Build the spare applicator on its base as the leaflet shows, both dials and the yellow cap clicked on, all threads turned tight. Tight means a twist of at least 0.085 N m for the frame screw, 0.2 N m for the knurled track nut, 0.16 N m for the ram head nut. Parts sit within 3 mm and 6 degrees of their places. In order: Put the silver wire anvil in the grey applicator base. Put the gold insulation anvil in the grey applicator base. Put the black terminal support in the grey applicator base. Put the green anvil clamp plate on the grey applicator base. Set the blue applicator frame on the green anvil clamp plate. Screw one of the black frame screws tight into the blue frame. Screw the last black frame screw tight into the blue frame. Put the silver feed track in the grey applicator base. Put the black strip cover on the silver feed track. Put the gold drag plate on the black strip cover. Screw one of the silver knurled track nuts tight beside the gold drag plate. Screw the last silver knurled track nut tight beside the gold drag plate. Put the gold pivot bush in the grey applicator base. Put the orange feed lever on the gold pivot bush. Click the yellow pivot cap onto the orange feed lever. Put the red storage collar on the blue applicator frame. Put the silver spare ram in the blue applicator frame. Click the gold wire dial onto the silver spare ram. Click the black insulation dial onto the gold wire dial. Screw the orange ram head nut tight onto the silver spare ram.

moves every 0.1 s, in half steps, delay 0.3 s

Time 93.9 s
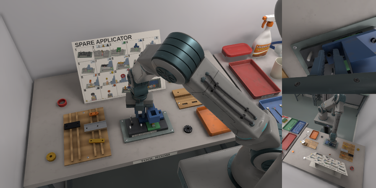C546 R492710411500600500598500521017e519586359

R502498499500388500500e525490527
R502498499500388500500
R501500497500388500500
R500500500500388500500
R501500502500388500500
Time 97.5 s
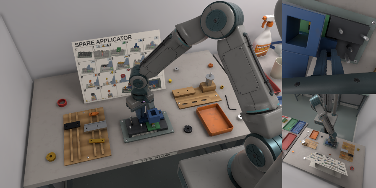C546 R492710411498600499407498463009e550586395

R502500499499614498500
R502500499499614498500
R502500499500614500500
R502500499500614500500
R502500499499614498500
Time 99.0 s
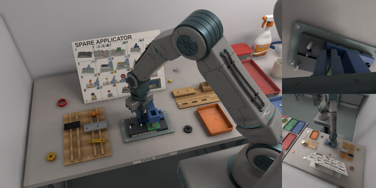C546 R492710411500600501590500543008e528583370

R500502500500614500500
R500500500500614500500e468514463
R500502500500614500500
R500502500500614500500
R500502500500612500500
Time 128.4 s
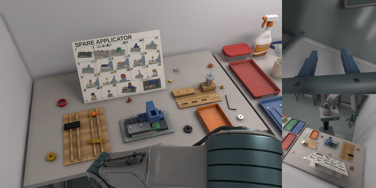C546 R467697310500600500571500429047e526577283

B559504569
B551504560
R502500499 B542503548
B530502534
R501500502 B517501517
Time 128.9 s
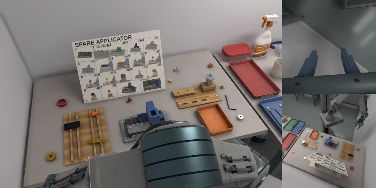C546 R443697296500600500587500450047e506577285

hold
R502498503
R501498502
hold
hold
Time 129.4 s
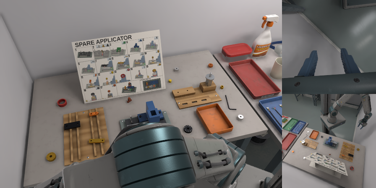C546 R437697292500600500590500456047e500577285

R494504531500494500503 B500500500
R489508561500490500507
R482510590500486500500
R481510600500482500504
R480512606500480500500
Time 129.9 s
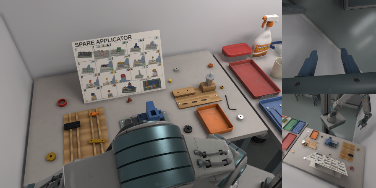C546 R436697298500600500591500459054e498577288

R481512608500480500503
R481512608500482500500
R481512605500482500504
R480512606500482500500
R481512608500482500504
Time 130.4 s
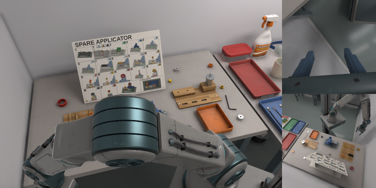C546 R431701325500600500597500475061e488579303

R481512608501482502500
R481512608501480502504
R480512606500480500500
R480512606500482500504
R480512606500482500500
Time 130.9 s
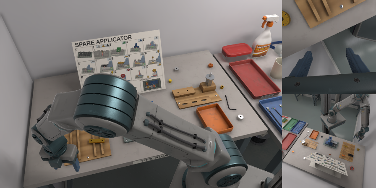C546 R425704352500600500600500491073e479583319

R481512608500482500503
R481512608500482500500
R480512606501482502505
R481514605501480502500
R481518600500478500500
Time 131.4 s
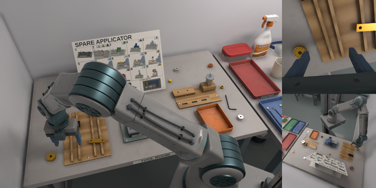C546 R420707380500600499600500508080e472592338

R485522587500484500500
R488522564501490502500
R494514533
R497504511500498500500
hold
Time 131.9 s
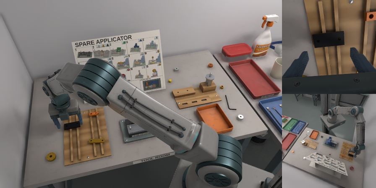C546 R415712404500600500597500523085e469603354

hold
R501518502501500502500e494510497
R500534504
R500536504
R499520503
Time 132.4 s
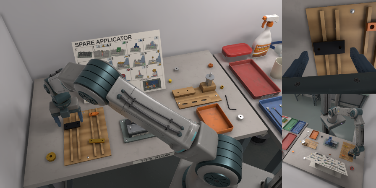C546 R415713405499600500597501524085e468605355

R500508500
hold
R500500500
R503500501500500500460
R502500499500500500460
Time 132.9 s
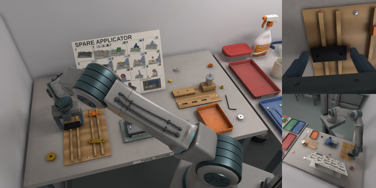C546 R415719406499600500597501524085e467609356

R500500500500500500460
R500500500500500500490
R500500500500500500490
R500500500500500500490
hold
hold
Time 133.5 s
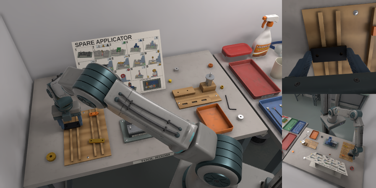C546 R415719406499600500597501524069e467608356

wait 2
R500480500
R504458500
R521442497
R545440495
R571452492
R593468489
R603482487
R603488487
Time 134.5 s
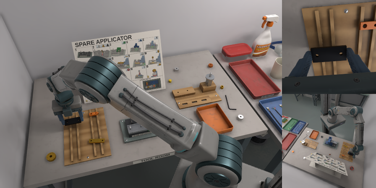C546 R421707405499600500597501524069e474596353

R602490486
R602490486
R605490486
R603490487
R603490487
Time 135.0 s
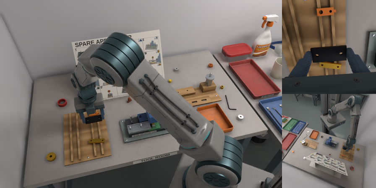C546 R447703402499600500597501524069e487581352

R603492487
R601498487
R590504488
R564512491
R536516495
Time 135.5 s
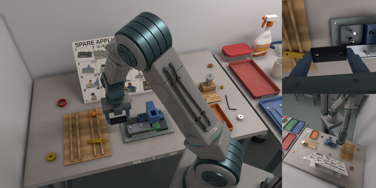C546 R477701398499600500597501524069e502571353

R515518498
R504516500
hold
R500502500
R500500500
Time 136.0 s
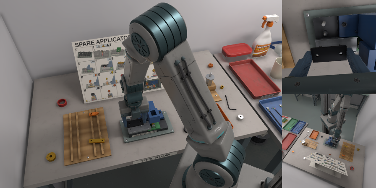C546 R487705397499600500597500524069e504570356

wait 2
R501500502
R503504501503502501500
R503506501
R503510501
R503516501
